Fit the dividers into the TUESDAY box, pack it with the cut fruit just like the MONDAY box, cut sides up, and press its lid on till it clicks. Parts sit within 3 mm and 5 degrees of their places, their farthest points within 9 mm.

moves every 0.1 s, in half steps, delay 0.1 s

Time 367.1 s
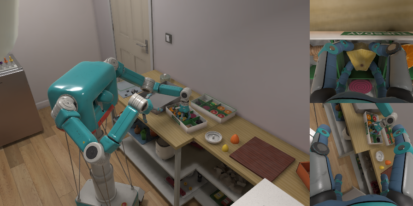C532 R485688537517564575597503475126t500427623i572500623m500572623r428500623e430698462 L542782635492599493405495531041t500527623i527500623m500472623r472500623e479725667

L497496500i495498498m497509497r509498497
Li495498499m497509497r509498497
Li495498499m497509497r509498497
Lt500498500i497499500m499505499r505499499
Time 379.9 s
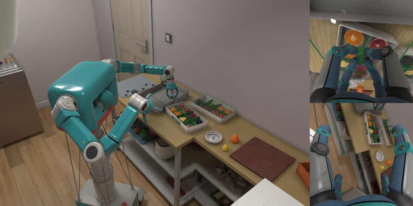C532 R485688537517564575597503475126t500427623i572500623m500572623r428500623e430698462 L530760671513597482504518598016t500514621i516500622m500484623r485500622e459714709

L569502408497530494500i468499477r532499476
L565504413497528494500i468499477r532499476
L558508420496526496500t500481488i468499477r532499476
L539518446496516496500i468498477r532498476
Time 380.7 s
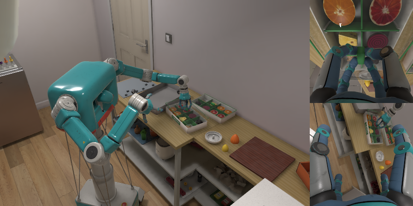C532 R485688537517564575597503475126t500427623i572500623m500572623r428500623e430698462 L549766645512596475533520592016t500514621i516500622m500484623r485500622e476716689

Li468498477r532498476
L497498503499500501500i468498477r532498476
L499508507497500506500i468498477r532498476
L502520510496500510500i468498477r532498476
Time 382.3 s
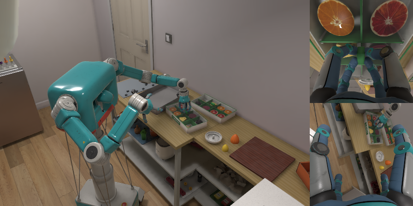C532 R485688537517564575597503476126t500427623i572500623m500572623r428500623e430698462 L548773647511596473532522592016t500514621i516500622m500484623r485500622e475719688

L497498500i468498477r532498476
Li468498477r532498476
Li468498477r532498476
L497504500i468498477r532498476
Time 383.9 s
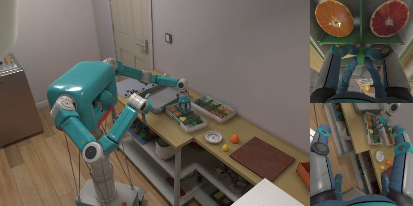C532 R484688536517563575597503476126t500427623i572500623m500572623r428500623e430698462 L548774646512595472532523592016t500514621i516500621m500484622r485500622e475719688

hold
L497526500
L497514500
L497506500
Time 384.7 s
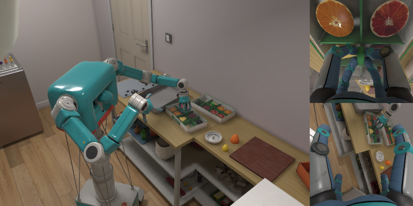C532 R485688537517564575597503476126t500427623i572500623m500572623r428500623e430698462 L548773646511596473532522592018t500514622i517500622m500483623r485500622e475719688

Lt500503500i503500500m500497500r497500500
Lr497500500
Lt500503500i503500500m500498500
hold
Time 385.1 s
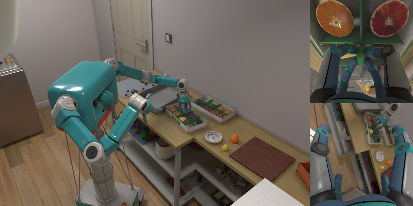C532 R485688537517564575597503476126t500427623i572500623m500572623r428500623e430698462 L548774646511596473532522592022t500516621i519500621m500481623r482500622e475719688

Lm500498500r498500500
Lt500503501i503500501r499500500
L497496503
L497478503t500503501i503500501
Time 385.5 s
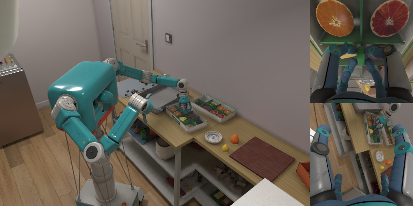C532 R485688537517564575597503476126t500427623i572500623m500572623r428500623e430698462 L548774646511596473532522592025t500517620i519500621m500479623r481500622e475719688

L494452503501500499500t500503501m500501500
L487428504506498491500t500500501i499500500m500499500r499500500
L475418509510498487500t500501501i499500501r498500501
L468414513511498483500t500501501i500500501r497500501
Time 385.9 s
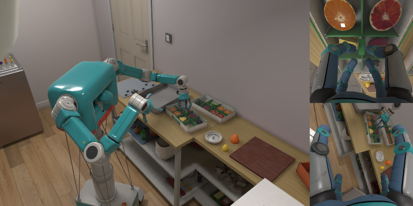C532 R485688537517564575597503476126t500427623i572500623m500572623r428500623e430698462 L547765647513596475532520593027t500520622i522500622m500479623r481500622e474717692

L468416513512498481500t500502501i501500501m500499500e478482543
L472434512511498486500
L480454509507498490500m500499500
L490474504t500501500i501500500
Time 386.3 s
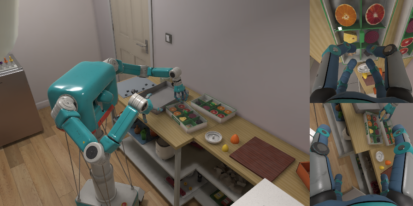C532 R485688537517564575597503476126t500427623i572500623m500572623r428500623e430698462 L540747651526595484532507594030t500522623i522500623m500478623r478500623e469712702

L496490501501500499500
hold
hold
hold
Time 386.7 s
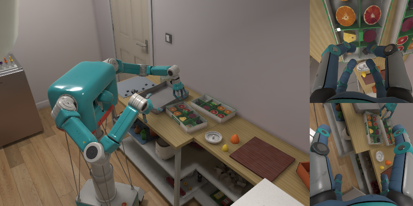C532 R485688537517564575597503476126t500427623i572500623m500572623r428500623e430698462 L540745651528595485532505595032t500522623i522500623m500477623r478500623e469711702

hold
L499498499
hold
hold
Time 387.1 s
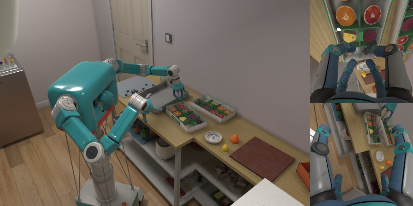C532 R485688537517564575597503476126t500427623i572500623m500572623r428500623e430698462 L540746651528595485532505595032t500522623i523500623m500477623r478500623e469711702

hold
hold
hold
hold
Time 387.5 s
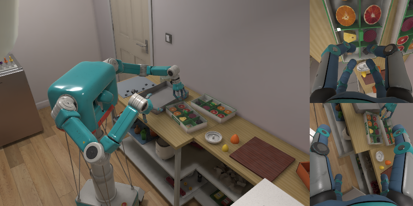C532 R485688537517564575597503476126t500427623i572500623m500572623r428500623e430698462 L540746651528595485532505595032t500522623i523500623m500477623r478500623e469712702

done
